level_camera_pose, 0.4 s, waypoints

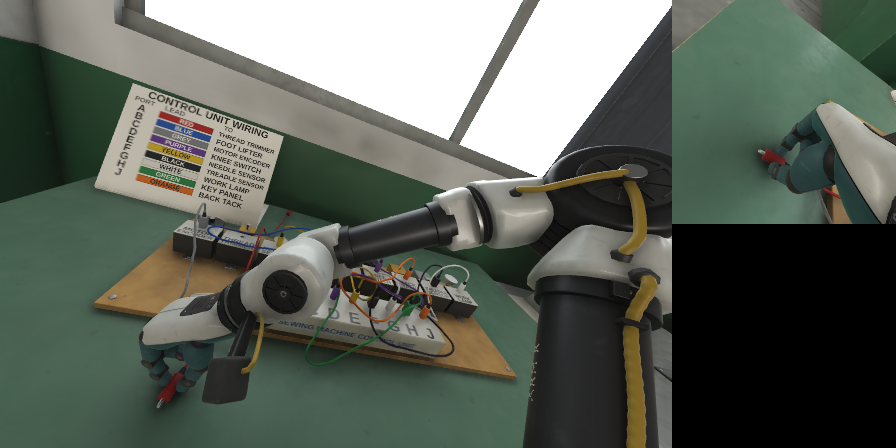R -96 354 175, -1 100 -7, -100 0 9, 2, tips 17 34 125, 17 57 126, 7 45 64, -10 43 57, -21 41 52. Base. Head -52 10. Camera 372, 14 41 90, 94 -33 0
R476589294499600493400500509002t500500500i500500500m500500500r500500500l500500500 B500500500 E500500

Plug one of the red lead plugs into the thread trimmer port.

R477588288500600493400500499000t501508498i500492498r500500499l500501499
